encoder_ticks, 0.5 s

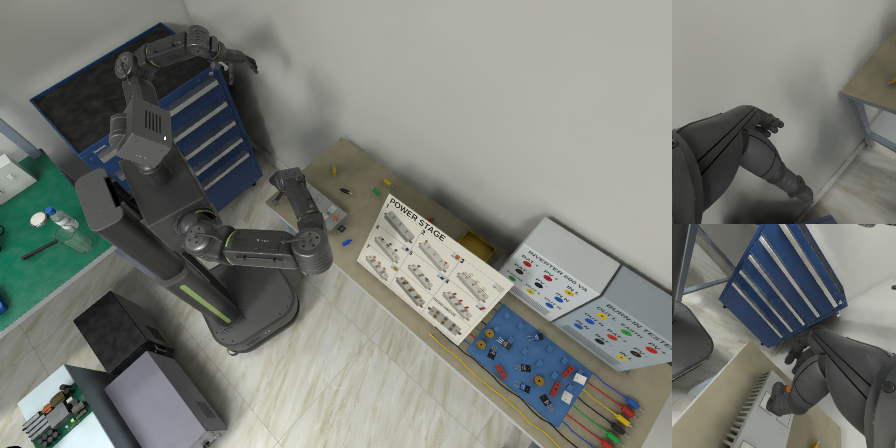R joints 104 49 -111 131 103 -40 -32, 355 -49 117, 12 2 -99, -22 97 -1, 17, tips 14 18 90, 14 60 92, 6 36 62, -8 34 55, -18 33 50. L joints 145 78 -116 119 89 -81 40, 448 334 312, 0 0 -100, -100 0 0, 81, tips 13 10 103, 18 -89 104, 3 -90 105, -11 -90 102, -24 -88 86. Torso joints 678. Base. Camera 181 -796 1211, 21 43 -88, 84 -54 -7
3233,2600,788,3535,3215,1589,1689,17,14,18,90,14,60,92,6,36,62,-8,34,55,-18,33,50,3700,2939,728,3403,3063,1126,2504,81,13,10,103,18,-89,104,3,-90,105,-11,-90,102,-24,-88,86,678,0,0,2048

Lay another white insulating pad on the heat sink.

3232,2602,788,3535,3217,1588,1686,17,14,18,90,14,60,92,6,36,62,-8,34,55,-18,33,50,3699,2936,728,3404,3063,1126,2506,81,13,10,103,18,-89,104,3,-90,105,-11,-90,102,-24,-88,86,678,4,-66,2060
